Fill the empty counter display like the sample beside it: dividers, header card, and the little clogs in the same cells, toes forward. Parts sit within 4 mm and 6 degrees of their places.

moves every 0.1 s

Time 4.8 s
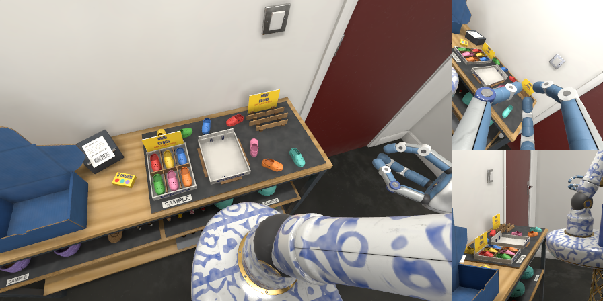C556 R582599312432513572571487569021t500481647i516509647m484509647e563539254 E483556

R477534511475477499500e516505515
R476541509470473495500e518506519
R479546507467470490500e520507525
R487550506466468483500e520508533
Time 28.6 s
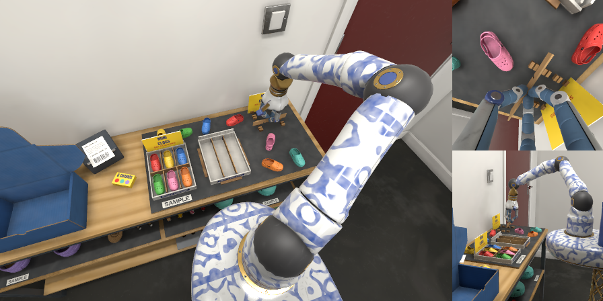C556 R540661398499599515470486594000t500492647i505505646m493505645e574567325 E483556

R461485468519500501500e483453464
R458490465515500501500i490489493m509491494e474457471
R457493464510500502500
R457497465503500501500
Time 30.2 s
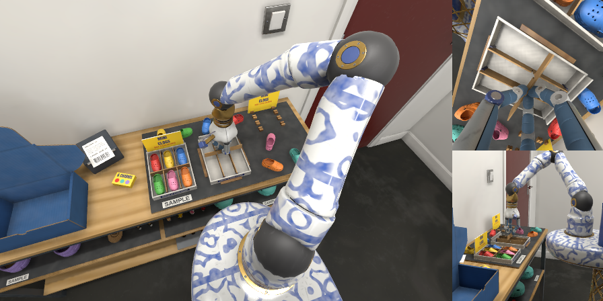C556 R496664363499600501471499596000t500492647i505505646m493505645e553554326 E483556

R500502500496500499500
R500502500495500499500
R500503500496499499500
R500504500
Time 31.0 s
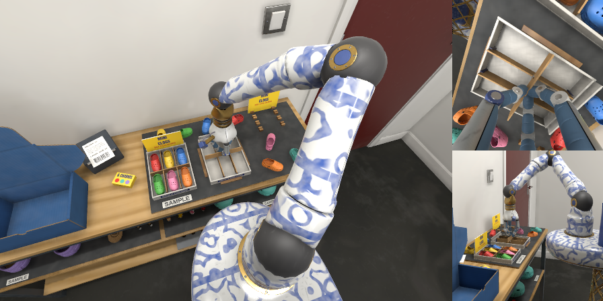C556 R496668363500600494470506595000t500492647i505505646m493505645e553558331 E483556

R500502499
R501501500
hold
R501502501
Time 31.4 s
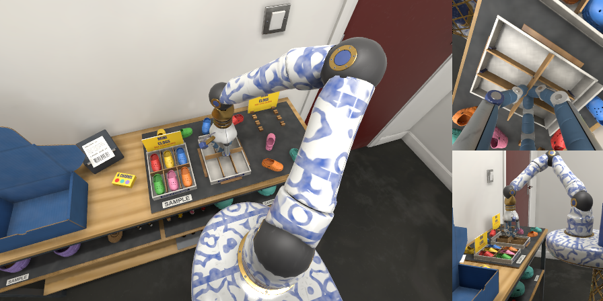C556 R496669363500600494470506595000t500492647i505505646m493505645e553559331 E483556

R500504500
R499504500
R499502500i488490492m510492493
R500501500
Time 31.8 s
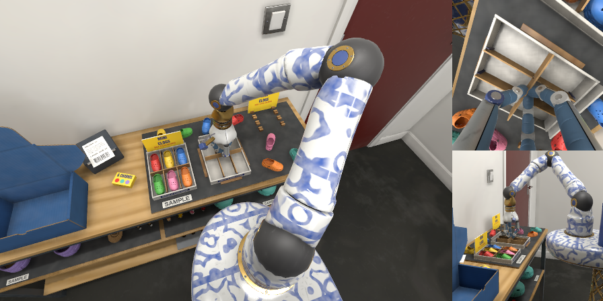C556 R496670363500600494470506595000t500492647i505505646m493505645e553560332 E483556

R501501499
R501502499
R500504500
R500505500
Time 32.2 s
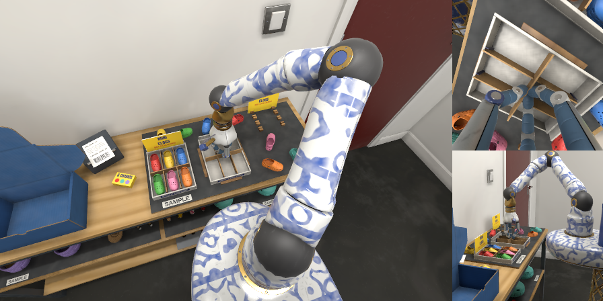C556 R496671363500600494470506595000t500492647i505505646m493505645e553560332 E483556

R500505500
R500504500
R500504500
hold
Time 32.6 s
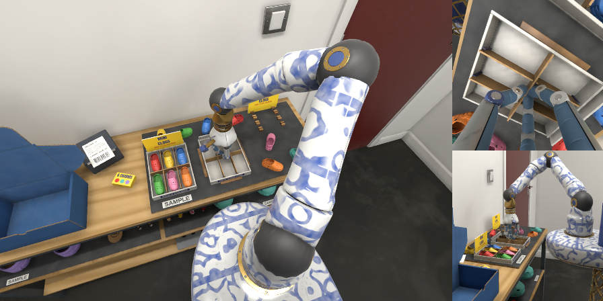C556 R496673363500600494470506595000t500492647i505505646m493505645e552561333 E483556

hold
hold
Rt500507497i494495496m505496497
R500499500t500499500i499500500m501500500
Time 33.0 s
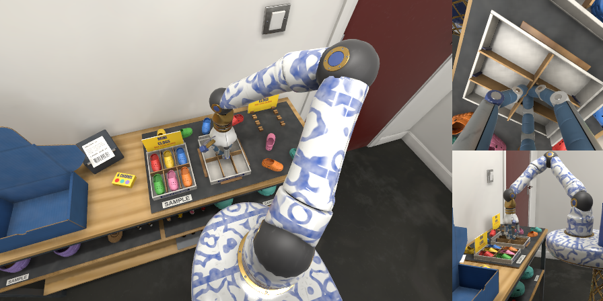C556 R496673363500600494470506595001t500491647i506505646m493505645e552561333 E483556

Ri501500500m499500500
Rt500499500i501501500m499501500
Rt500499499i502501499m498501499
Rt500498499i503501499m497501499
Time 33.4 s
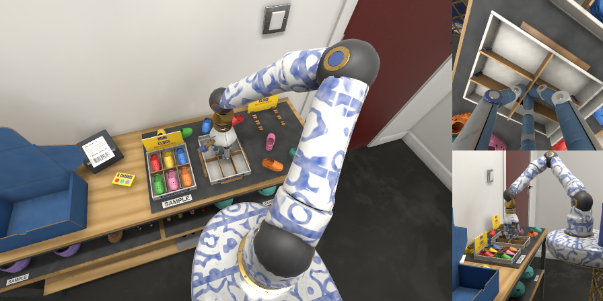C556 R496673363500600494470506595004t500489648i507506646m492506645e552561333 E483556

Rt500496499i503501500m496502500
Rt500497500
Rm496502501
Ri501501500m496502501
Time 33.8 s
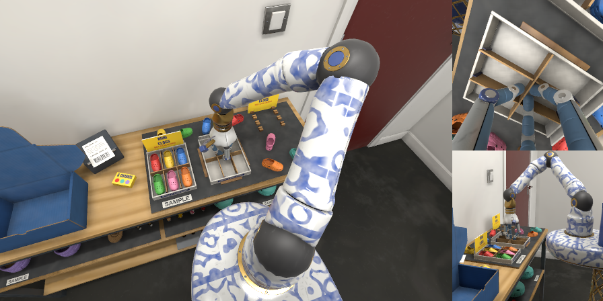C556 R496673363500600494470506595009t500486647i509507646m490507644e552561333 E483556

hold
R500499500m495502502
R500497500
R500495500
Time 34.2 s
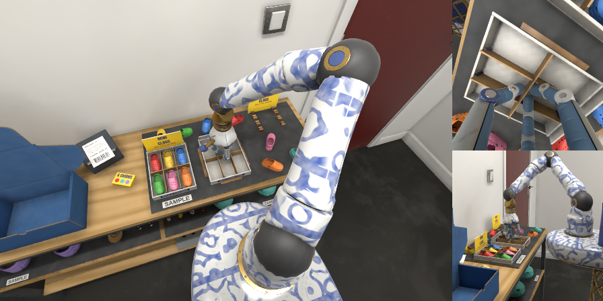C556 R496672363500600494470506595011t500485647i510508646m488508645e552560333 E483556

R500492500m497501502
R500489500t500499500i501500500m500500501
R500485501t500496500i505502501m498501501
R501481502501500500500i506502501m499500500e505492491
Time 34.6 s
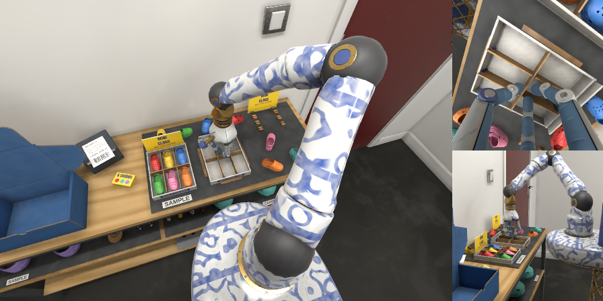C556 R496668363500600494470506595015t500484647i511508646m486509646e553558331 E483556

R505475507505500500500e506487484
R511467514510500501500
R517464523515500501500i501500500
R523467532519500501500
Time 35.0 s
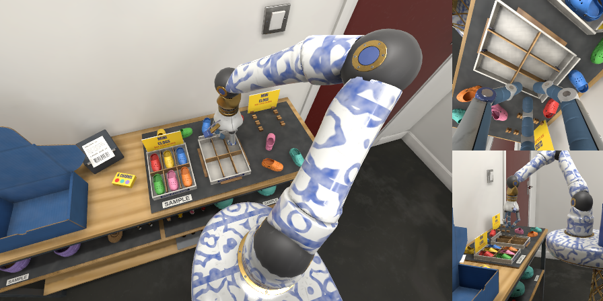C556 R501654371499599511470489595020t500482647i516510647m485509646e555550321 E483556

R527473539520500501500m499500500e507483471
R529478543519500502500
R531484545516500502500
R531488546512499501500
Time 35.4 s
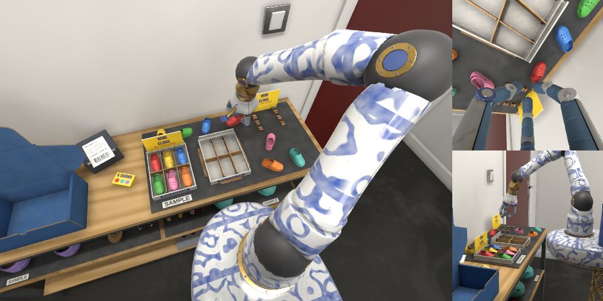C556 R514645390496594535471466589021t500482647i516510647m484509646e559546311 E483556

R532492548507499501500
R532495549e522525519
R533498550498500500500e521533528
R532501550493500500500e514540536
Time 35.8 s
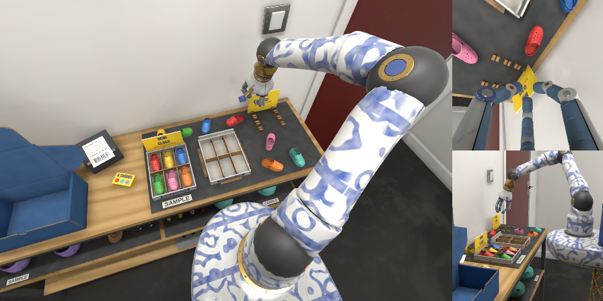C556 R527643410495593535470465589021t500481647i516510647m484509646e567555318 E483556

R530506548488500500500e504545542
R528511545486500500500e493548546
R523515536487500500500e486545542
R514517523491500500500
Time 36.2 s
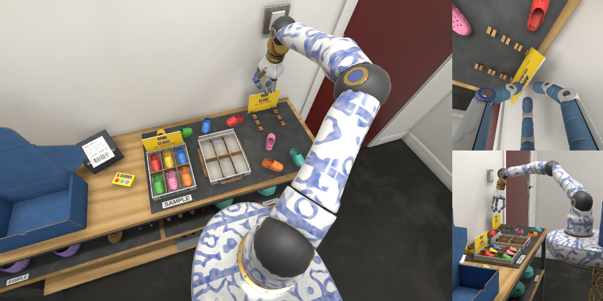C556 R538647426494598518470481594021t500481647i516510647m484509646e566574335 E483556

R506514512495500499500
R502507505498500499500
hold
hold
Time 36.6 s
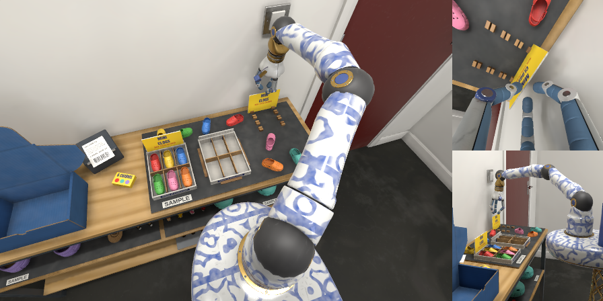C556 R539650428494599515470484594021t500481647i516510647m484509646e563580340 E483556

hold
R499505500
R499511500500501500500
R499514500
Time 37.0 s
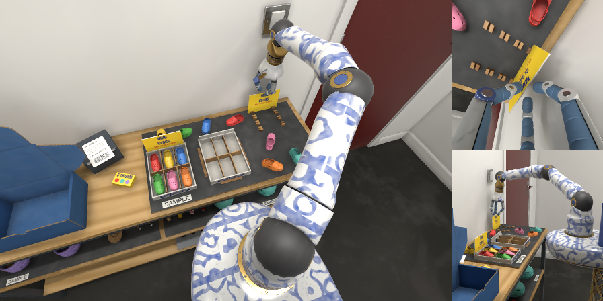C556 R539653428494599515470484594021t500481647i516510647m484509646e563580341 E483556

R500514500t500504500i497498500m502499500
R500512500t500506500i495497500m504498500
R500510500t500506500
Rt500506500i495497500m504498500
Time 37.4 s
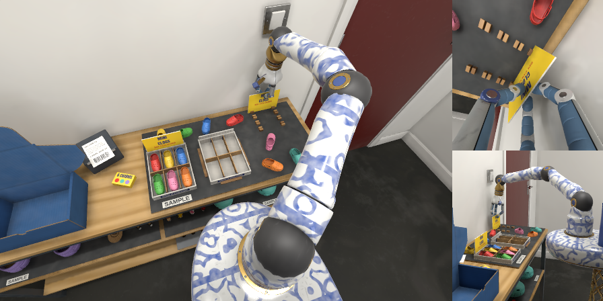C556 R539658428494599515471484594011t500487647i512507647m487508647e564582341 E483556

Rt500506500i495497500m504497500
R500500500t500506500i495497500m504497500
R500500500t500501499i494496499m505497500
Ri494496499m505497500
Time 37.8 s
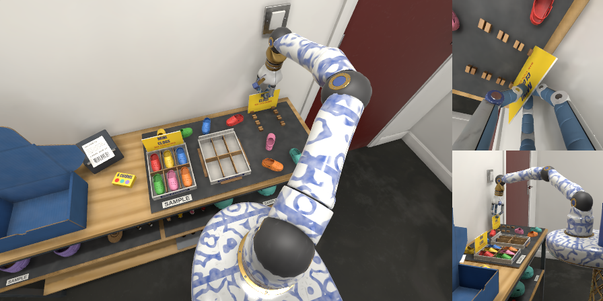C556 R539658428494599515471484594004t500490648i507506648m490506648e564582341 E483556

Rm506496499
R500499500t500504499i497497498m503498498
R500494500t500509496i492494494m508495494
R500488500t500513494i487491490m512493491
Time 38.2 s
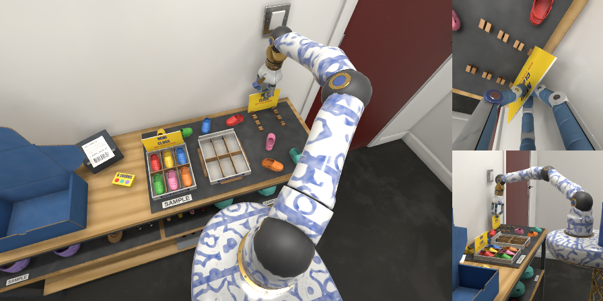C556 R539656428494599515471484594001t500490647i505505647m493505647e564582341 E483556

R499481499t500513493i485490489m514491490
R496477497502500500500
R488473489507500500500i487491491e509474481
R479472480512500500500m513492492e513462469
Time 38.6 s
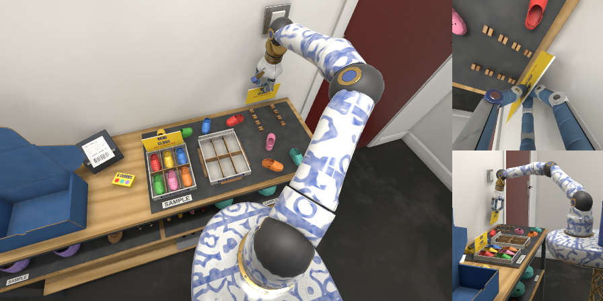C556 R535647425495598521471478593000t500491647i505504647m493504646e565575337 E483556

R470476471515501500500e509455462
R462482465515501500500e499454461
R459488462512500500500
R458492462507500500500
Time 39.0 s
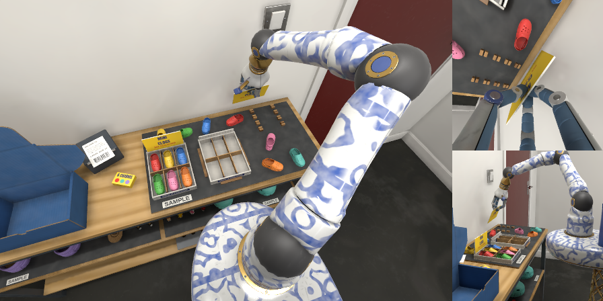C556 R520639412496592540471461587000t500491647i505504647m493504646e564557322 E483556

R459496464500500500500
R458498465494500500500e482487496
R459500466487500499500e485498508
R459503466482500499500e485507518
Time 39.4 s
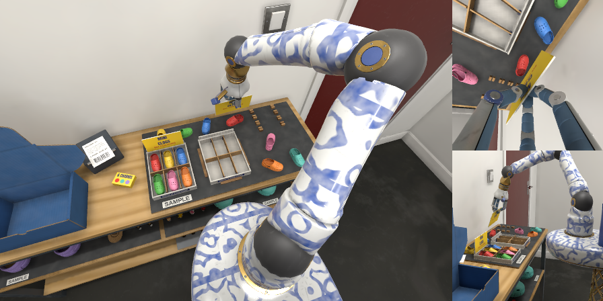C556 R503639397497595530471470591000t500491647i505504647m493504646e556550319 E483556

R460507469478500498500e483515527
R465511472477499498500e483521531
R474514480481499499500
R485514489488500500500
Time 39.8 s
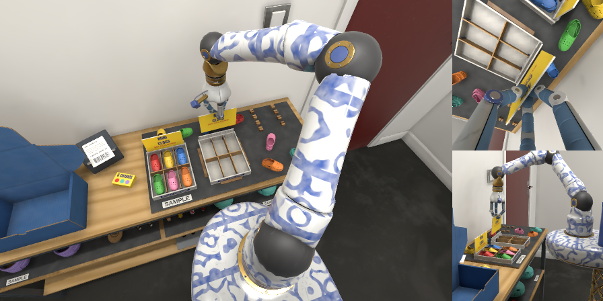C556 R490644386499600503470497595000t500491647i505504647m493504646e549556330 E483556

R493509495494500500500
R498503498
hold
hold
R500501501498500500500
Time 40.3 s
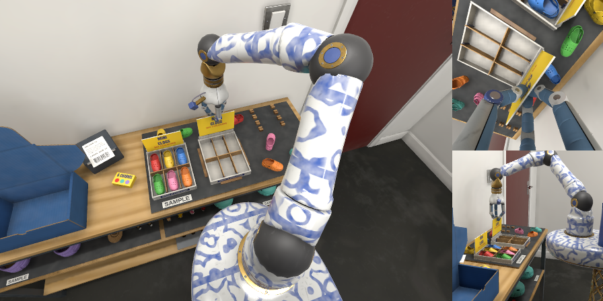C556 R489645385499600500470500595000t500491647i505504647m493504646e548558332 E483556

R500503501497499501500
R500505501497499501500
R500505501
R499505502
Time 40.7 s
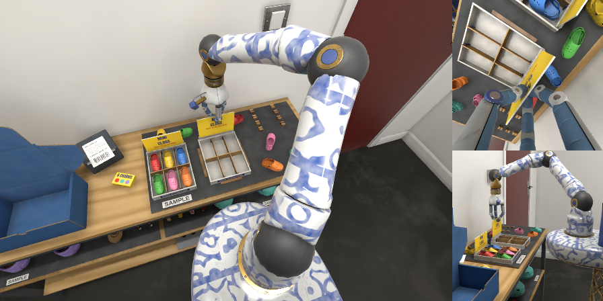C556 R489647385498600496469503595000t500491647i505504647m493504646e548560334 E483556

R499505503
R500505503
R500506502
R500507500
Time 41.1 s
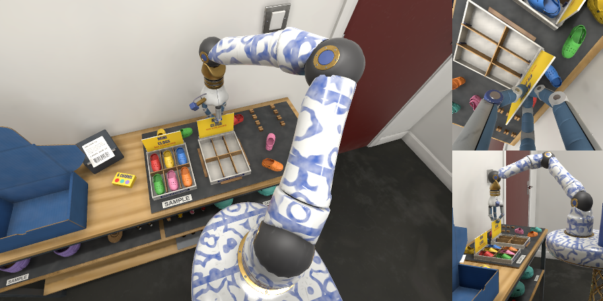C556 R489650386498600496469503595000t500491647i505504647m493504646e548562336 E483556

R500508499
R500509499
R500510499
R500509499
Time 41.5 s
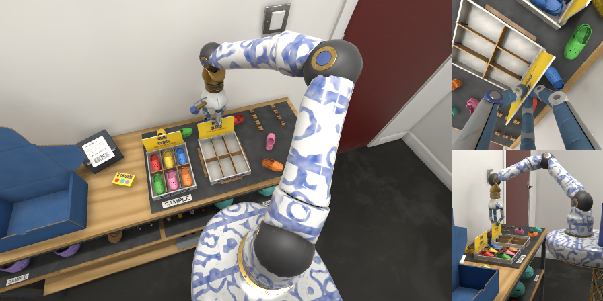C556 R489653386498600496469503595000t500491647i505504647m493504646e548563337 E483556

R500508499
R500507499
R500506500
hold
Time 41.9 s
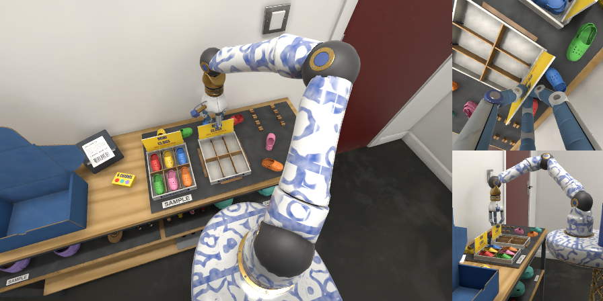C556 R489657386498600496469503595000t500491647i505504647m493504646e547564337 E483556

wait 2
Rt500507497i493495496m507496496
Rt500501500i499500500m501500500
Rt500499500i501500500m499500500
Rt500499500i501501500m499501500
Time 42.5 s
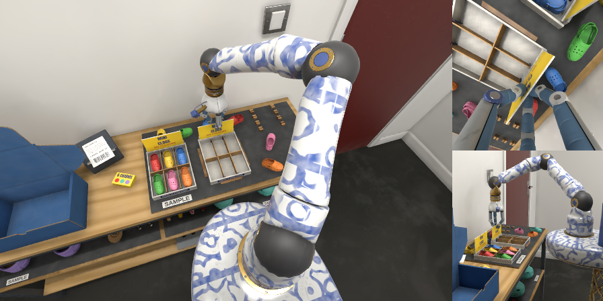C556 R489657386498600496469503595003t500489648i506505647m492505647e547564337 E483556

R500499500t500498499i502501499m498501499
Rt500498499i502501499m498501499
Rt500492499i508504500m494503500
Rt500494499i508503500
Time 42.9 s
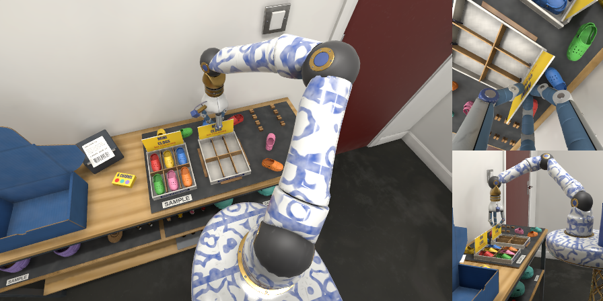C556 R489657386498600496469503595009t500485647i509507646m490507646e547564337 E483556

Rt500497500
hold
Rm499500500
R501499500m499500500
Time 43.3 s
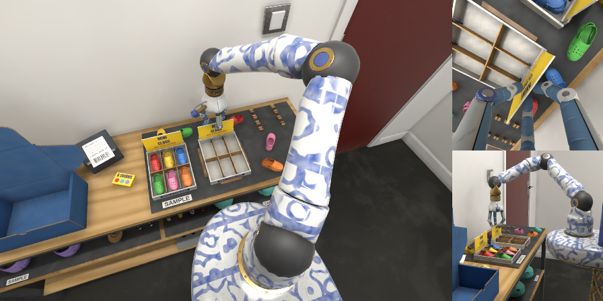C556 R489657386498600496469503595018t500482647i515509647m486508647e547564337 E483556

R501497500e503500500
R500495500e502499499
R500492500e501498498
R499489499e500496497
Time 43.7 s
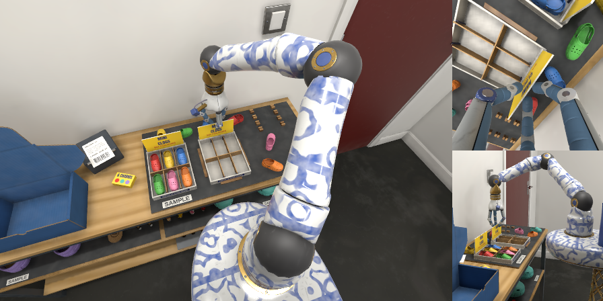C556 R489654386498600496470503595019t500482647i515509647m485509647e548564337 E483556

R498487502500502500500t500495500i505503500m495503500e498497498
R495488506499506500500t500490500i509505500m491505500e493500502
R489493513497512499500e486507509
R482499520495519499500
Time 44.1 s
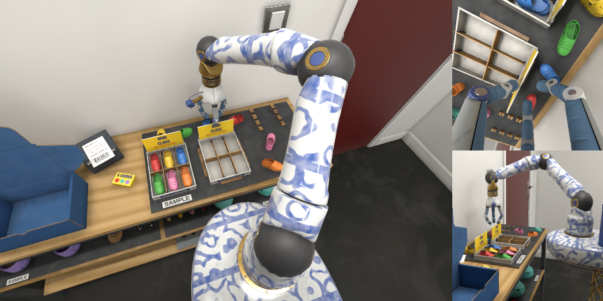C556 R486650389498600494481506598036t500473647i523513647m478513647e545564338 E483556

R478508524494523499500
R480517524495522498500m499501500
R485525518496517498500
R491530511498511499500
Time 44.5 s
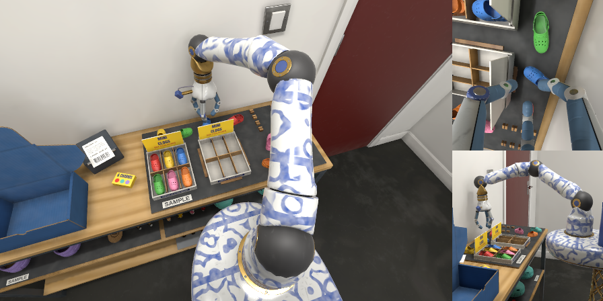C556 R478658397498599486509514599039t500473647i524514647m476514647e534574346 E483556

R496529505
R499522502e500512506
R500513500501500500500e502508504
R500506500
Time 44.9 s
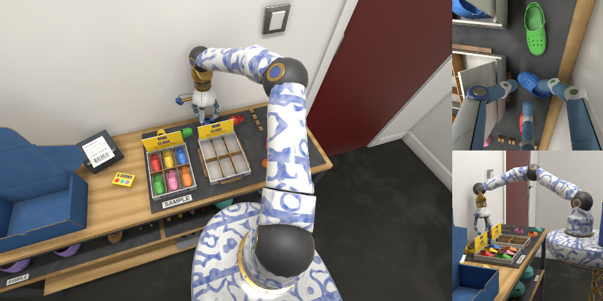C556 R478666398498599486512514598039t500473647i524514647m476514647e532580349 E483556

R500501500
hold
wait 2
R500505500500499500500
R499510500500498500500t500503500i498498500m503498500
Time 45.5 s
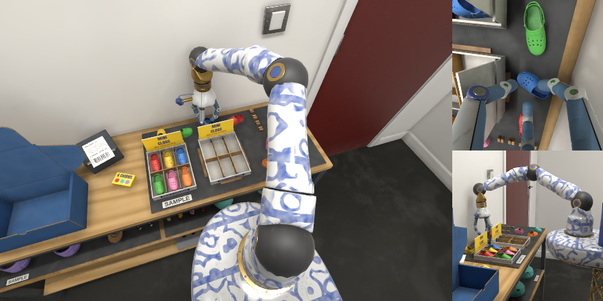C556 R478667398498599487511514598039t500473647i524514647m476514647e532580350 E483556

R499513500500498500500t500506500i493496500m507496500
R500512500i496497500m504497500
Rt500506500i495498500m505497500
R500502500t500501500i499499500m501499500
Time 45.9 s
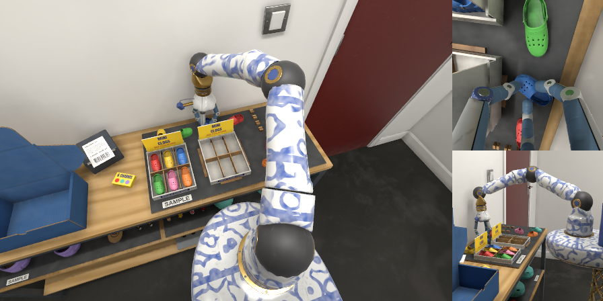C556 R478672398498599486510514599027t500479647i519511647m481511647e532582350 E483556

Rt500503498i495497498m505497498
Rt500503498i494497497m506497497
Rt500505498i493497497m507496497
hold
